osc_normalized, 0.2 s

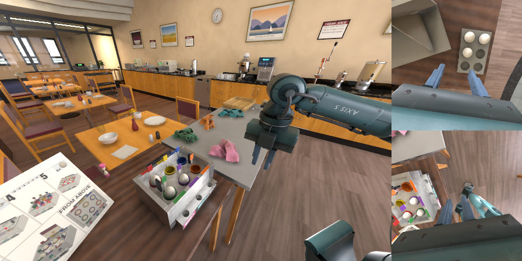R 322 -305 314, -1 1 -100, -84 -54 1, 22. L 362 642 198, -18 -10 -98, -45 89 0, 56. Base. Camera 115 -30 584, 82 -29 -49, -33 -94 0

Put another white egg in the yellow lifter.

[0.000, 0.000, 0.000, 0.000, 0.000, 0.000, 0.60, -0.174, 0.087, -0.290, -0.005, 0.004, 0.125, -0.02, 0.000, 0.000, 0.000]
